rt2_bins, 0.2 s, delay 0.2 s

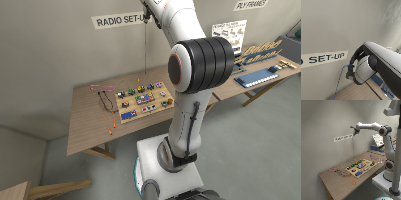R 809 -52 494, 54 6 -84, 67 -63 39, 0, tips 25 52 154, 27 81 156, 9 64 89, -14 61 79, -31 59 72. Base. Camera 12 138 715, 57 -14 -81, -25 -97 0

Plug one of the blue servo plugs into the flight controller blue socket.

0 130 116 107 127 135 124 254 128 128 128 128 128 128 128 128 128 128 128 128 128 128 128 128 128 128
